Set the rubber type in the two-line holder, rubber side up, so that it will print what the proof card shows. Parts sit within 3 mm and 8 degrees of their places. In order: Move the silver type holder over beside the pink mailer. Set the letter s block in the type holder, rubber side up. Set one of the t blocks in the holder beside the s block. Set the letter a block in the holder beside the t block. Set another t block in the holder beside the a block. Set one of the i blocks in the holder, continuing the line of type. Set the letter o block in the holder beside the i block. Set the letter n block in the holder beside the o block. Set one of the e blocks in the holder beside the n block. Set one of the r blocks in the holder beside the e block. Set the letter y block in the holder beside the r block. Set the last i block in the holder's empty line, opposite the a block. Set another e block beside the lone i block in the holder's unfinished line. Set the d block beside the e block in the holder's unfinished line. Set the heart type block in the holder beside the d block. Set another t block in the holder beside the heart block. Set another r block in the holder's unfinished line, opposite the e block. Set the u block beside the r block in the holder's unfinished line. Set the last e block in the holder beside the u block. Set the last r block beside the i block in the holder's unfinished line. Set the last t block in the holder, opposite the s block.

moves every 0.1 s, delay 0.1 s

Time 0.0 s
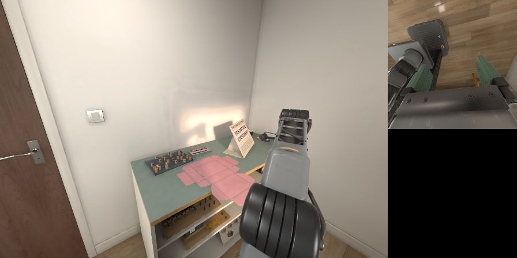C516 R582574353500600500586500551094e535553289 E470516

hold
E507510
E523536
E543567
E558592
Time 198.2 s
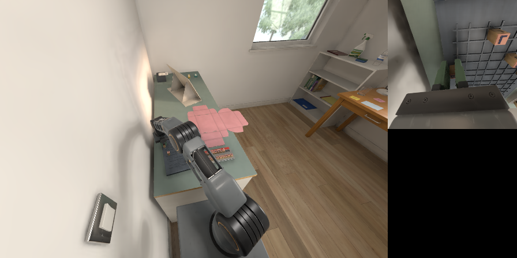C546 R447678385500600500591500541014e492589325 E489546

R501477500
R506481499500502500500
R514489499500506500500
R528493497500513500500
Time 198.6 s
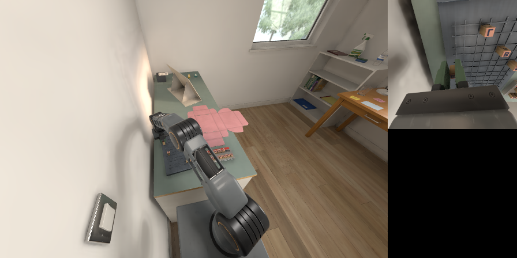C546 R449670385500600500592500539014e495583324 E489546

R541493495500519500500
R552495494500524500500
R559499493500528500500
R563500493500530500500
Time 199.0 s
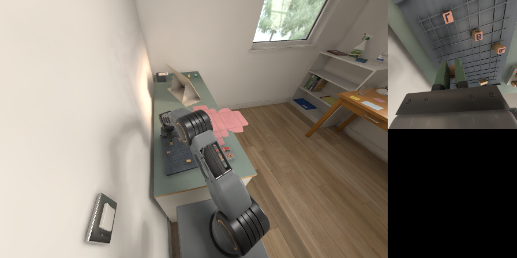C546 R465668383500600500599500514014e502573323 E489546

R564499492500530500500
R564500492499530499500
R564500493499529499500
R564500493500529500500
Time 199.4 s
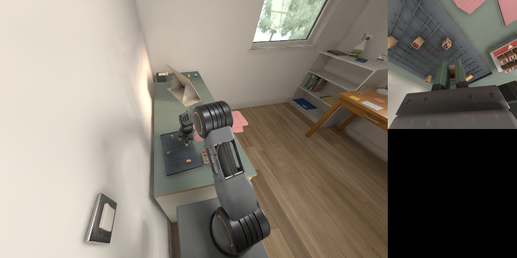C546 R493668380500600500595500469014e516563321 E489546

R564500492500530500500
R564500492500530499500
R564501493500529499500
R563503493500529499500
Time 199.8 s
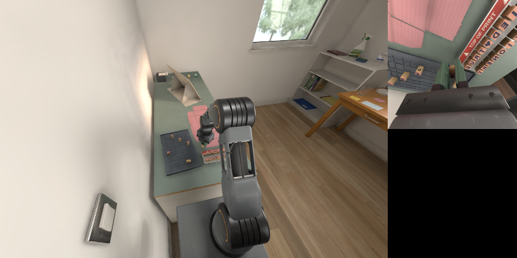C546 R524668377500600500568500427014e532557318 E489546

R562505493499529500500
R556506494500526500500
R547506495500521499500
R532505497500514499500
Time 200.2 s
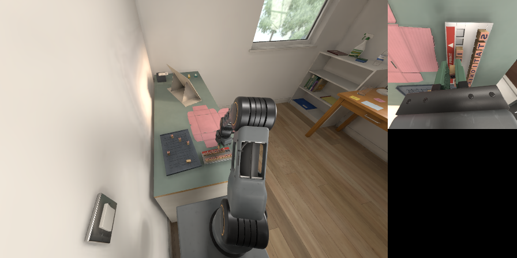C546 R550670374499600500533500405014e544558318 E489546

R519503499500509499500
R508501500
R502500500500501500500
hold
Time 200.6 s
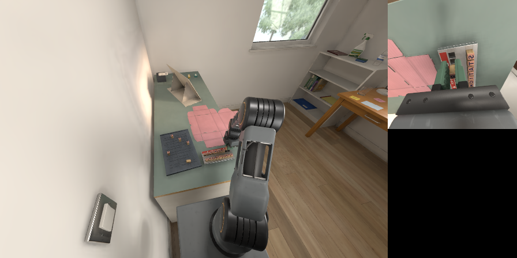C546 R557671374500600500521500402014e546558319 E489546

hold
R499506500
R499511500500499500500
R499512500
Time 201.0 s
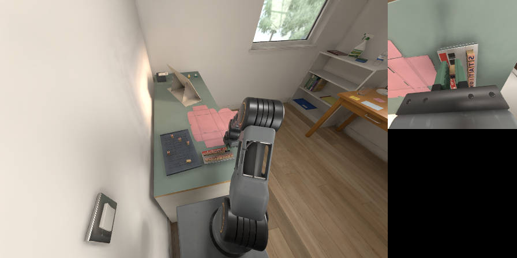C546 R557673373500600500521500402014e547559319 E489546

R500510500
R500509500
R500508500
R500507500
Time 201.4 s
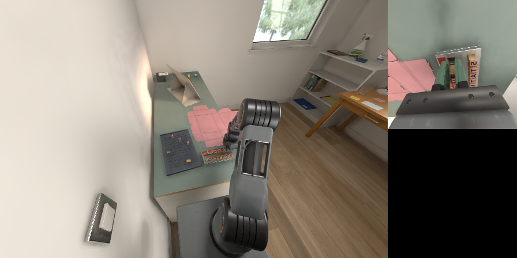C546 R557678373500600500522500402014e547562322 E489546

R500508500
hold
hold
hold
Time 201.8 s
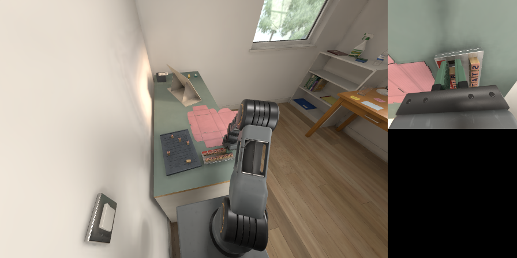C546 R557680374500600500522500402014e547563323 E489546

R500501500500500500510
R500501500500500500507
hold
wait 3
R500494500
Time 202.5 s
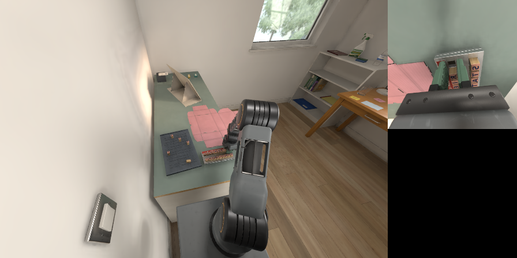C546 R557680373500600500522500402021e547563323 E489546

R500484500
R497482499
R491488497500500500503
R480493494
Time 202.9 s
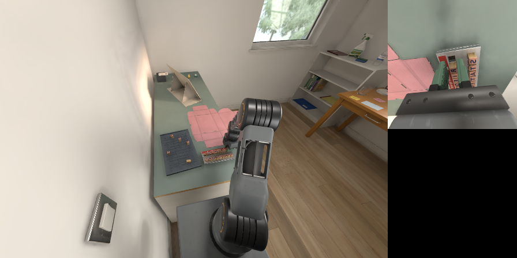C546 R556674373500600500522500402021e546559320 E489546

R467493491500499500500
R455494487
R445497484500499500500
R440499483
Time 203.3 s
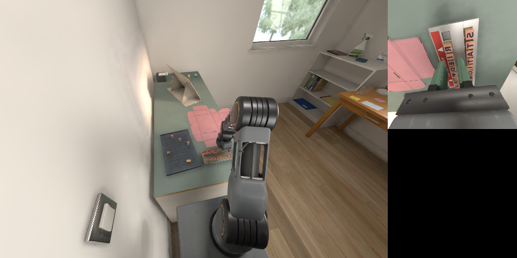C546 R540672368501600501523500403024e536555316 E489546

R439501482499499501500
R440502482499498501500
R439504482
R443505483
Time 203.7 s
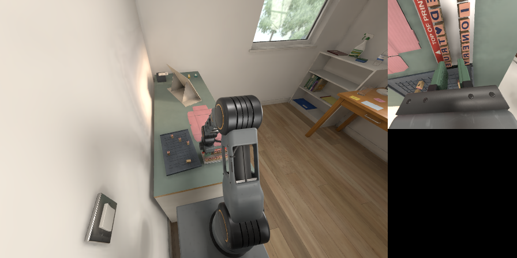C546 R514672360501600500525500403024e523554312 E489546

R450507485
R462507489500499501500
R475505493
R487502497
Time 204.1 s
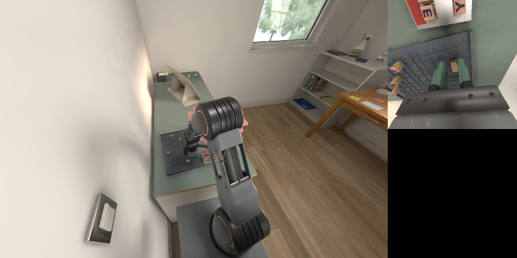C546 R494675354500600500526500403024e514555311 E489546

R495501499
hold
hold
hold
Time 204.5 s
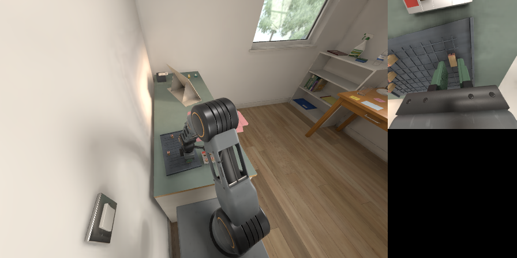C546 R492675353500600500526500403024e514556311 E489546

R500501500500499500500
R499503500500496500500
R499504499500495500500
R500505499
R500506500
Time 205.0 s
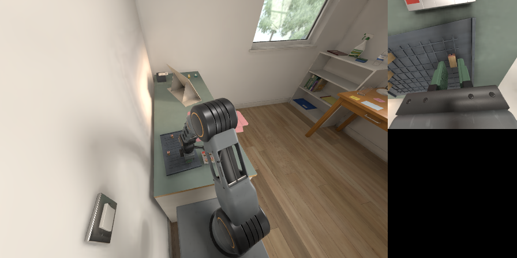C546 R492676353500600500530500405024e513556312 E489546

R500506500
R500505500
R500505500
R500506500
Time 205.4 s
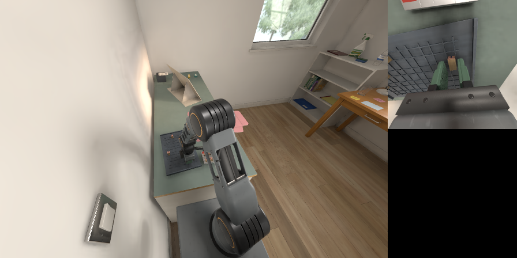C546 R492679353500600500531500405024e512558314 E489546

R500506500
R500505500
R500505500
R501504500
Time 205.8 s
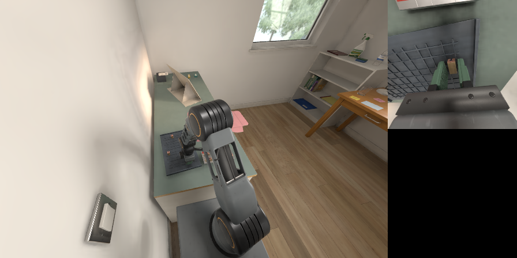C546 R492682353500600500531500405024e511560315 E489546

hold
R500500500
hold
R500500500500500500485
hold
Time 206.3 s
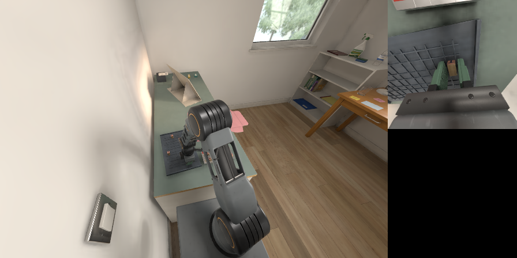C546 R492683353500600500531500405024e511560315 E489546

hold
hold
hold
R500496500
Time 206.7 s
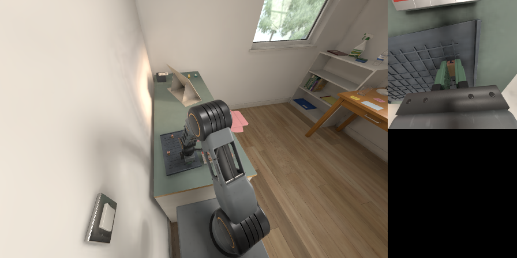C546 R492683353500600500531500405014e511560315 E489546

R500491500
R500482500
R500473500
R502476504
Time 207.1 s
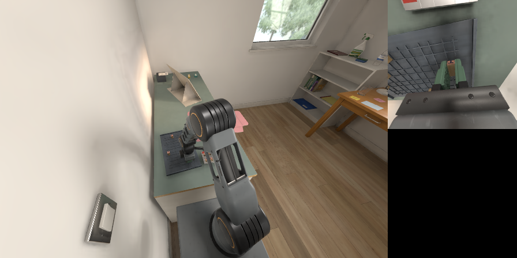C546 R492675353500600500531500405014e514555311 E489546

R507488508
R515496518500501500500
R525498528500503500500
R533498537500503500500
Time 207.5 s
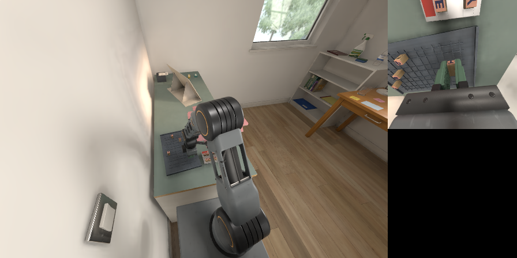C546 R498671361500600500529500404014e518555313 E489546

R539499544500503499500
R542500548500504499500
R543501549501504500500
R544501549501504500500
